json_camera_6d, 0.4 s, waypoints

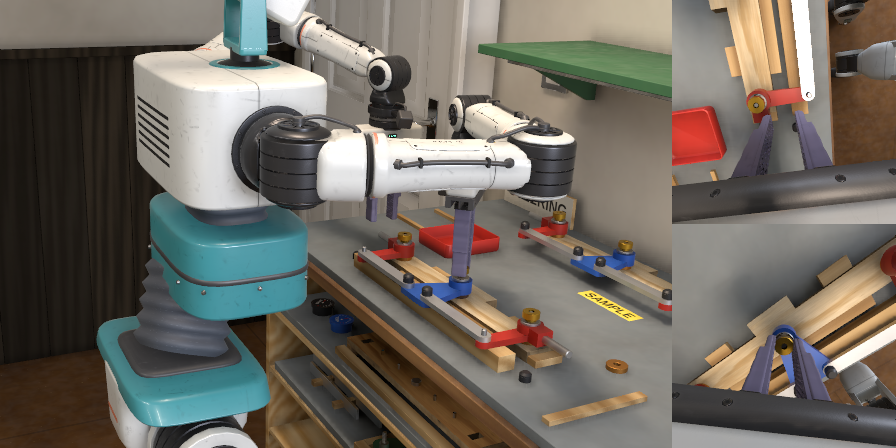R 211 70 1495, -3 95 32, -31 29 -90, 24. L 85 -20 1646, -4 95 32, -90 11 -43, 32. Base. Camera 623, 3 -95 -32
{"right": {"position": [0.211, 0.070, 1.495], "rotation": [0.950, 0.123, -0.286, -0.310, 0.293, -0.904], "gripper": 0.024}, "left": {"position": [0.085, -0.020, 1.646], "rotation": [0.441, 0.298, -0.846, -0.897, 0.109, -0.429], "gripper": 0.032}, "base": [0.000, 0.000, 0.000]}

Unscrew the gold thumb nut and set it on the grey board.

{"right": {"position": [0.212, 0.070, 1.495], "rotation": [0.797, -0.170, 0.579, 0.603, 0.271, -0.750], "gripper": 0.000}, "left": {"position": [0.086, -0.020, 1.646], "rotation": [0.439, 0.298, -0.847, -0.898, 0.115, -0.425], "gripper": 0.032}, "base": [0.000, 0.000, 0.000]}
